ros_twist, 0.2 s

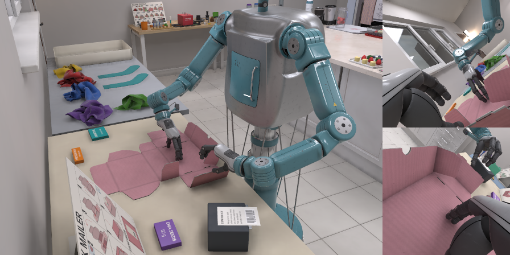R 438 -29 17, 1 0 -100, 0 100 0, 96, tips 15 -10 124, 21 104 125, 4 105 125. L 414 240 97, 26 -65 -71, -26 66 -70, 43, tips 18 -22 124, 21 -80 125, 4 -80 125. Base. Camera 890 1107 718, -38 -81 -44, -90 44 -3

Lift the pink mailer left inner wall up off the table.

right_twist: {linear: {x: 0.000, y: 0.000, z: 0.000}, angular: {x: 0.00, y: 0.00, z: 0.00}}
right_gripper: {position: 0.096}
right_thumb: {thumb_x: 0.000, thumb_y: 0.000, thumb_z: 0.000}
right_index: {index_x: 0.000, index_y: 0.000, index_z: 0.000}
right_middle: {middle_x: 0.000, middle_y: -0.005, middle_z: -0.001}
left_twist: {linear: {x: -0.002, y: 0.121, z: -0.030}, angular: {x: -0.06, y: 0.01, z: 0.00}}
left_gripper: {position: 0.056}
left_thumb: {thumb_x: -0.005, thumb_y: 0.020, thumb_z: -0.002}
left_index: {index_x: 0.000, index_y: 0.000, index_z: 0.000}
left_middle: {middle_x: 0.000, middle_y: 0.000, middle_z: 0.000}
cmd_vel: {linear: {x: 0.000, y: 0.000}, angular: {z: 0.00}}
